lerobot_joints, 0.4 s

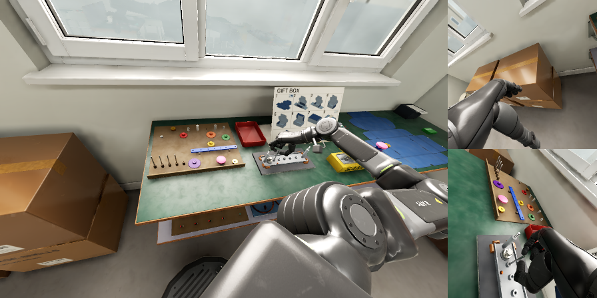R joints 115 130 -110 99 113 -58 -58, 230 -599 68, 8 2 -100, 95 30 8, 5, tips 17 32 106, 18 60 108, 7 44 67, -10 40 58, -22 42 53. L joints 110 66 -84 128 72 -83 63, 450 241 248, 0 0 -100, -100 0 0, 96, tips 15 12 123, 21 -106 124, 4 -106 125, -13 -107 122, -28 -104 102. Torso joints 197. Base. Head -46 41. Camera 119 -61 561, 43 -54 -73, -71 -70 10
{"right_j1.pos": 114.6, "right_j2.pos": 129.7, "right_j3.pos": -110.2, "right_j4.pos": 98.6, "right_j5.pos": 113.0, "right_j6.pos": -57.7, "right_j7.pos": -58.2, "right_grip.pos": 5, "right_thumb_x.pos": 17.4, "right_thumb_y.pos": 31.9, "right_thumb_z.pos": 106.4, "right_index_x.pos": 18.1, "right_index_y.pos": 59.7, "right_index_z.pos": 107.8, "right_middle_x.pos": 6.8, "right_middle_y.pos": 44.4, "right_middle_z.pos": 66.5, "right_ring_x.pos": -9.8, "right_ring_y.pos": 40.3, "right_ring_z.pos": 58.4, "right_little_x.pos": -22.0, "right_little_y.pos": 41.6, "right_little_z.pos": 52.9, "left_j1.pos": 110.3, "left_j2.pos": 66.1, "left_j3.pos": -83.8, "left_j4.pos": 128.2, "left_j5.pos": 71.9, "left_j6.pos": -83.3, "left_j7.pos": 62.7, "left_grip.pos": 100, "left_thumb_x.pos": 15.0, "left_thumb_y.pos": 12.0, "left_thumb_z.pos": 123.1, "left_index_x.pos": 21.1, "left_index_y.pos": -105.7, "left_index_z.pos": 124.2, "left_middle_x.pos": 4.0, "left_middle_y.pos": -106.2, "left_middle_z.pos": 125.3, "left_ring_x.pos": -12.6, "left_ring_y.pos": -106.9, "left_ring_z.pos": 121.5, "left_little_x.pos": -28.2, "left_little_y.pos": -104.4, "left_little_z.pos": 102.2, "t1.pos": 197.1, "forward.pos": 0.0, "left.pos": 0.0, "turn_left.pos": 0.0, "pan.pos": -45.7, "tilt.pos": 41.3}

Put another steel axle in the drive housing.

{"right_j1.pos": 113.5, "right_j2.pos": 129.7, "right_j3.pos": -107.5, "right_j4.pos": 99.2, "right_j5.pos": 113.4, "right_j6.pos": -59.2, "right_j7.pos": -57.1, "right_grip.pos": 4, "right_thumb_x.pos": 17.5, "right_thumb_y.pos": 32.4, "right_thumb_z.pos": 105.9, "right_index_x.pos": 18.0, "right_index_y.pos": 60.9, "right_index_z.pos": 107.9, "right_middle_x.pos": 6.6, "right_middle_y.pos": 44.6, "right_middle_z.pos": 71.7, "right_ring_x.pos": -9.8, "right_ring_y.pos": 40.3, "right_ring_z.pos": 63.4, "right_little_x.pos": -21.0, "right_little_y.pos": 39.6, "right_little_z.pos": 57.9, "left_j1.pos": 110.3, "left_j2.pos": 66.1, "left_j3.pos": -83.8, "left_j4.pos": 128.2, "left_j5.pos": 71.9, "left_j6.pos": -83.3, "left_j7.pos": 62.7, "left_grip.pos": 100, "left_thumb_x.pos": 15.0, "left_thumb_y.pos": 12.0, "left_thumb_z.pos": 123.1, "left_index_x.pos": 21.1, "left_index_y.pos": -105.7, "left_index_z.pos": 124.2, "left_middle_x.pos": 4.0, "left_middle_y.pos": -106.2, "left_middle_z.pos": 125.3, "left_ring_x.pos": -12.6, "left_ring_y.pos": -106.9, "left_ring_z.pos": 121.5, "left_little_x.pos": -28.2, "left_little_y.pos": -104.4, "left_little_z.pos": 102.2, "t1.pos": 197.1, "forward.pos": 0.0, "left.pos": 0.0, "turn_left.pos": 0.0, "pan.pos": -45.7, "tilt.pos": 41.3}
